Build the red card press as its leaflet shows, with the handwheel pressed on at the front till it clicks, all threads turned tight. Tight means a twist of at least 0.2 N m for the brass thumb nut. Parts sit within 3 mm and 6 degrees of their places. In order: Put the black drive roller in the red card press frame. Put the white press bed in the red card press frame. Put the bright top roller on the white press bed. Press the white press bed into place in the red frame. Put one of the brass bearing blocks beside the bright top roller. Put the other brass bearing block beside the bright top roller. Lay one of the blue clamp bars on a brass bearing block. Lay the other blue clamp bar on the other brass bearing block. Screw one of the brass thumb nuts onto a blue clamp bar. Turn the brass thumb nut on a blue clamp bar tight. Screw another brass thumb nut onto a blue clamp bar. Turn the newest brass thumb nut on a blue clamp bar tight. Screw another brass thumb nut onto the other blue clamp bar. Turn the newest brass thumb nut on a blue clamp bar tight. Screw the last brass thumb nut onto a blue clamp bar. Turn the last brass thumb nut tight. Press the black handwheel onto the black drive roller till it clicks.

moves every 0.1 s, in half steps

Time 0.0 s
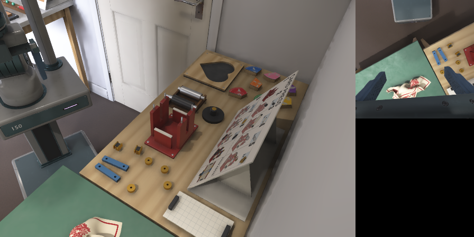C546 R415596369501600499582500558110e364535441

hold
B505500500
B518500500
B533500500
B542500499
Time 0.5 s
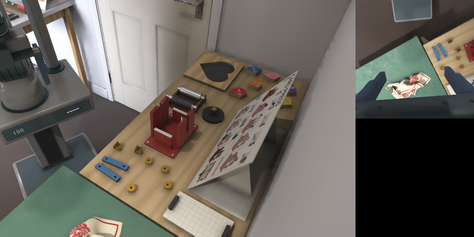C546 R420596362501600499582500558110e367535436

B538500499
B524500499
hold
hold
hold
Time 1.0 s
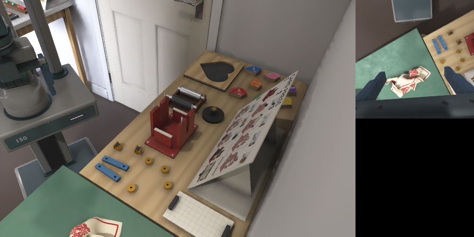C546 R424596355501600499582500557110e374535426

hold
hold
hold
R518500519500496500500
R540502540500492500500
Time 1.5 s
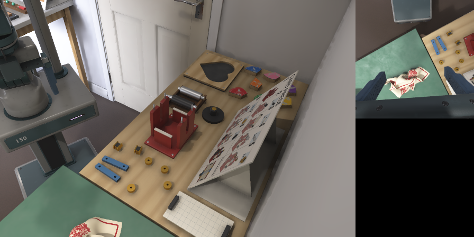C546 R426596357501600500581500559110e374535427

R562512563500488500500
R572522575500486500460
R578530581500484500460
R579534582500484500460
R578536581500486500480
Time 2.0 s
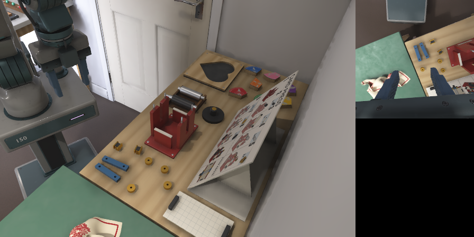C546 R445603377500600499573500569050e375534429

R576538580500486500500
R576538580501484499500
R576540580501484499500
R576544580501484499500
R576544580500484500500
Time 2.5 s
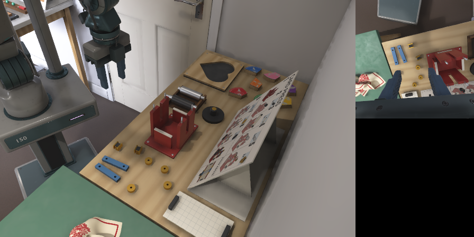C546 R464614398500600500563500578050e382535425

R575546578500484500500
R576546577500486500500
R573548577501486499500
R573552577501488499500
R572554575
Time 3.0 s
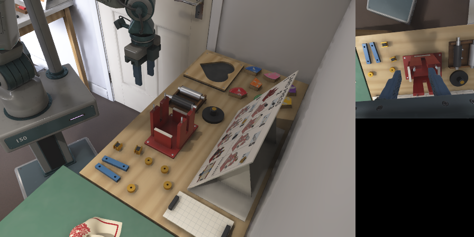C546 R483626419500600500553500585050e398540417

R573556574500498500500
R572558573
R569560573
R566564570
R565570569
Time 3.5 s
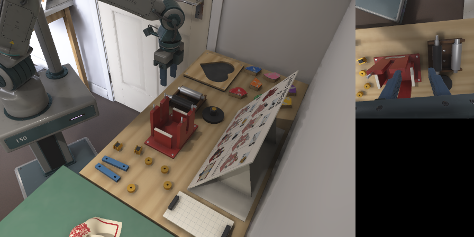C546 R501642438499600500553500585050e420550416

R560578562
R553584555
R538582538
R525570523499500499500
R510542510e523522499
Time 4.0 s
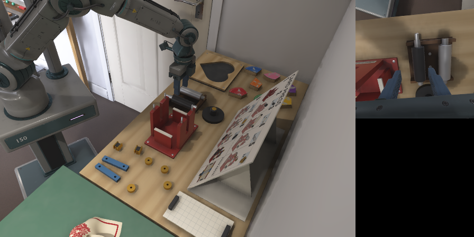C546 R512662449499600500553501585050e438563421

hold
hold
hold
hold
hold
hold
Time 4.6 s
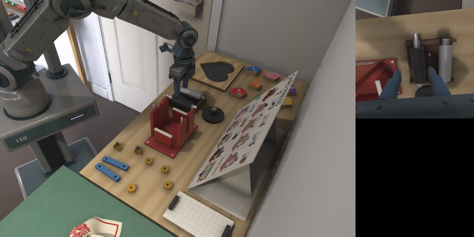C546 R512662449500600500553500585050e439564420

R500498497
hold
hold
hold
R503518508
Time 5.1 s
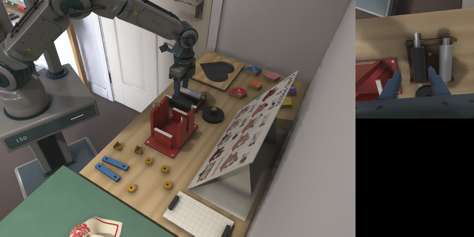C546 R512662449500600500553500585050e439564420

R508538515
R507558512
R503562506
R499558499
R500546500
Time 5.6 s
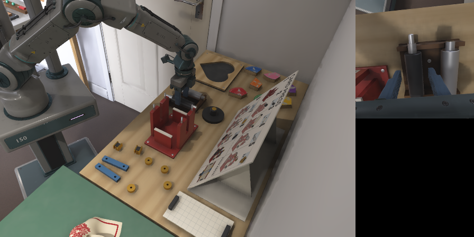C546 R513677451500600500553500585050e444570422

R500530500
R500516500
R499508499
hold
hold
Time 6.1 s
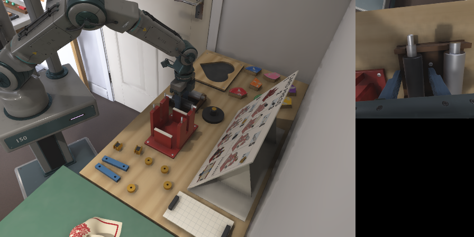C546 R513680451500600500553500585050e446572422

R500498500500500500460
R500498500500500500460
R500498500500500500460
R501500501501500499490
R501500501501500499490
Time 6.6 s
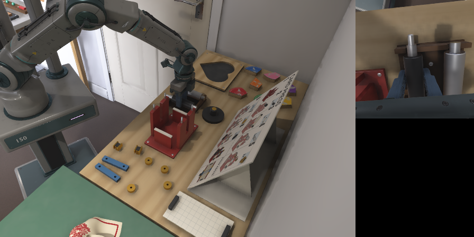C546 R513680451500600500553500585032e446572422

R500500500500500500490
hold
hold
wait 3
R501472499
R501442490
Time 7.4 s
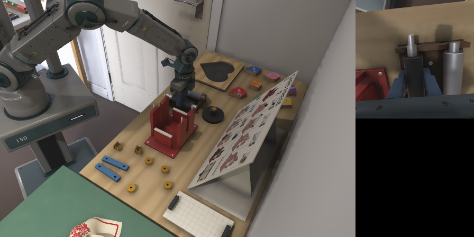C546 R513677450500600500553500585032e446572422

R500412467
R497400442
R493400425
R486408418
R477418413500498500500
